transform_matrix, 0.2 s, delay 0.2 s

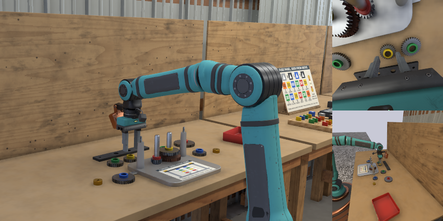R 703 -41 56, 0 0 -100, 4 100 0, 44. Camera -459 1051 525, 66 -73 -20, -74 -67 3
matrix: -0.999 0.036 0.003 0.703 0.036 0.999 0.004 -0.041 -0.003 0.005 -1.000 0.056; gripper: 0.044

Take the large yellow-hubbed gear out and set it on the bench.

matrix: -0.999 0.036 0.002 0.669 0.036 0.999 0.004 -0.064 -0.002 0.004 -1.000 0.150
